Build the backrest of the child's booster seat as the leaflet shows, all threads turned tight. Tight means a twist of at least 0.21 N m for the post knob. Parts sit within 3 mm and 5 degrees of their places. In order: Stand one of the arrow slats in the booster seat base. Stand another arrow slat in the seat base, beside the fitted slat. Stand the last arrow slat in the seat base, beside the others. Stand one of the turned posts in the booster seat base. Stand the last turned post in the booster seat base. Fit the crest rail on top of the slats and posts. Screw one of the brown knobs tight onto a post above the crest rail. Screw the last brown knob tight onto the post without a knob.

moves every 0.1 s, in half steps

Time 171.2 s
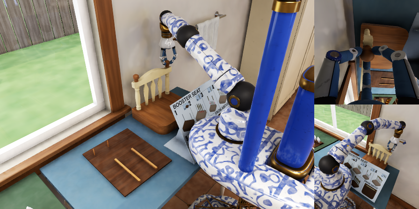C534 R513651589500600501535501406026t500481646i518511646m480511647e533589509

R500498500500466500500t500499500i501500500m499501500
R500498500500446500500t500498500i502500500m499501500
R500500500500428500500t500498500i502501500m499501500
R500500500498410499500t500497500i503502500m498502499
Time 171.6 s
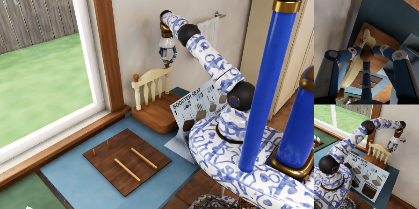C534 R513650589500600501573501431030t500479646i520512646m478513647e534588509

R500500500499398497500
R502500501501394498500t500498500i502501500
R501498498500392500500t500498500
R501500498498390499500t500497500i501500500m500499500
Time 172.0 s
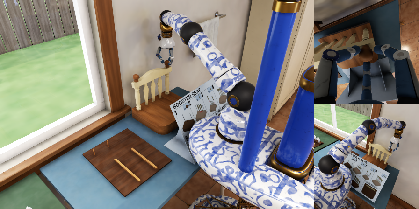C534 R513650589500600502600500506035t500476646i522513646m477514646e536587510

R500500500498392499500
R500500500498392499500
R500500500500392500500
R500500500500392500500
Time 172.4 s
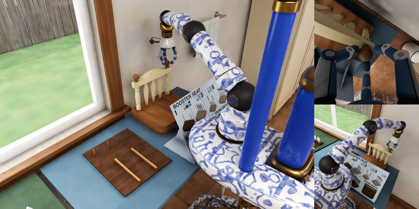C534 R513650589499600501563499578036t500474646i523513647m477513646e539586511

R500500500499392497500
R500500500499392497500e505502504
R500500500498392499500
R500498500498392499500
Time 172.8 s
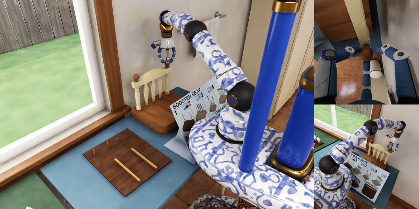C534 R513650589500600501485499599036t500474646i523513647m477513646e541586512

R500498500498392499500
R501500498500392500500
R501500498500392500500
R500498500498390499500
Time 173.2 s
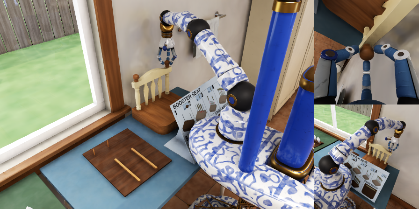C534 R513650589500600501417499556036t500474646i523513647m477513646e544584513

R500500500498390499500
R500502500498392499500
R500500500501392498500
R498500499500392500500
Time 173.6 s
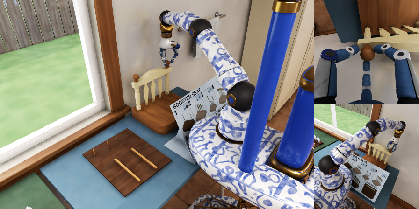C534 R513650589500600501403501476036t500474646i523513647m477513646e546585514

R499498497498392499500
R500500500500392500500
R500500500500392500500
R500500500500392500500
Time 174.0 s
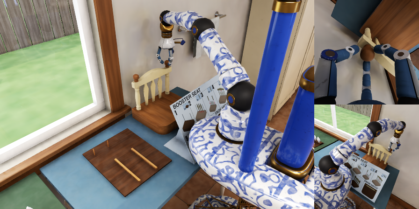C534 R513650589500600502452501412036t500474646i523513647m477513646e549584515

R500500500498394499500
R500500500499410497500
R500500500500432500500
R501498498500462500500
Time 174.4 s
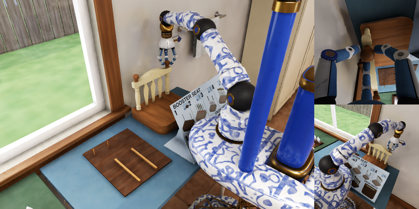C534 R513651589500600501510501401036t500474646i523513647m477513646e551585517

hold
R500500500500498500500
hold
hold
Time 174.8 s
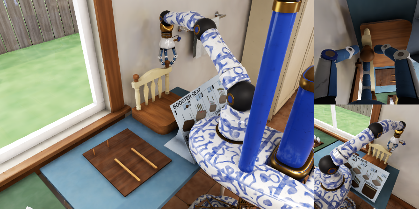C534 R513650589500600501513501401036t500474646i523513647m477513646e551585517

R500498500500502500500t500501500i498499500m502499500
R498498499500508500500t500504500i496498500m504498500
R500500500500520500500
R500500500502534501500t500504501i496498500m504498500
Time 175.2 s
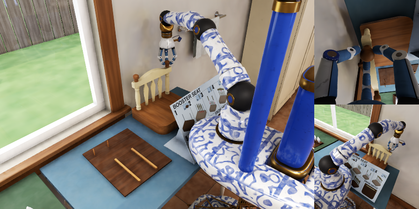C534 R513650589500600501502501400030t500477646i520511647m480512646e551585517

R500500500502552501500t500504501i496498500m501499500
R500500500500572500500t500499500i498499499m501499499
R500500500500590500500t500503498i493496497m507496497
R500500500502602501500t500508496i487493493m513492494
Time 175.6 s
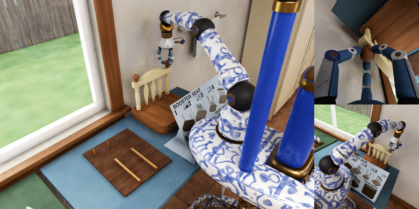C534 R513650589500600502446502416027t500479646i520509647m481511646e550585516

R500498500502608501500t500511495i482492491m516490492
R499500502499608502500e481504493
R499498502499608502500
R499498502502608501500m513491493
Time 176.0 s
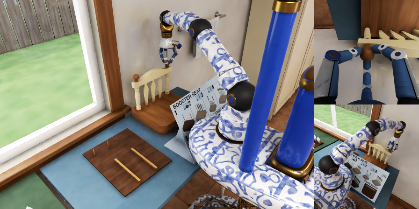C534 R513651589500600501401500483024t500480645i520508646m483511646e546585514

R499498502502608501500
R499498502502608501500
R499498502502610501500
R499498502502610501500
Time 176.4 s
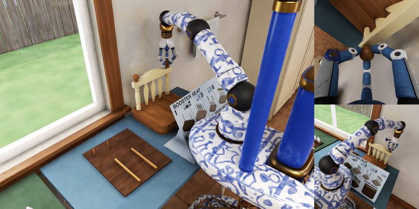C534 R513651588501600501421500561024t500480646i520507646m483510646e544584513

R499498502501608503500i482496492
R499498502501608503500
R501498503502608501500
R501498503500608500500
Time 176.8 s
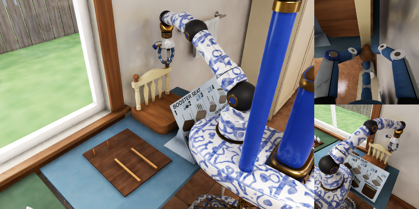C534 R513651588500600501491499600024t500479646i519507646m483510646e541585512

R501496503502608501500
R501496504502610501500
R501496503502610501500
R501498503502608501500
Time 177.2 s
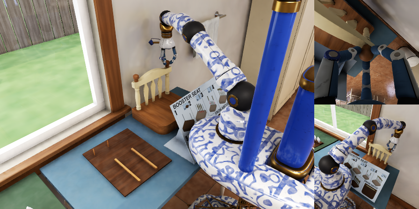C534 R513651588500600501568499573024t500479646i518508646m482509646e539586511

R501496503502608501500t500511495i485495493
R501496503502608501500
R501496503502608501500
R501496503502608501500
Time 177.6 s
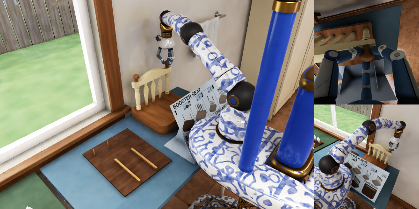C534 R513651588500600501600500500024t500480645i517508646m481510646e537587510

R501496503502608501500i486494493m516492491
R501496503502610501500
R502496501502610501500
R502496501502606501500
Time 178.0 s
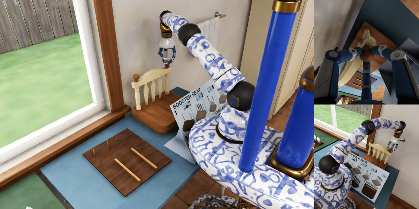C534 R513651589500600501567501426024t500481645i517509646m481511646e534588509

R501496503502590501500
R499496502502568501500
R499496502500538500500
hold
